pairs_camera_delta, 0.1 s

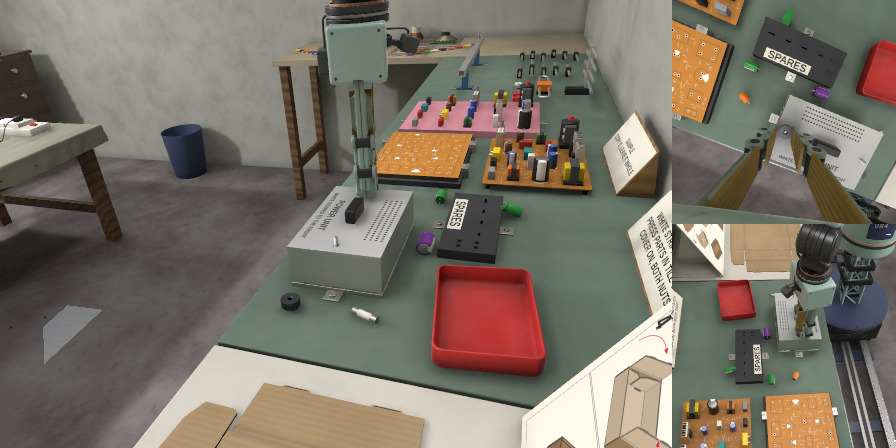R 50 -78 805, 8 88 47, -10 48 -87, 29. Camera 417, -9 -87 -48

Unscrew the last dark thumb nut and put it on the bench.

position x=+23 y=-1 z=-1 rotation rx=+0.4 ry=-0.2 rz=-0.2 grip=-1
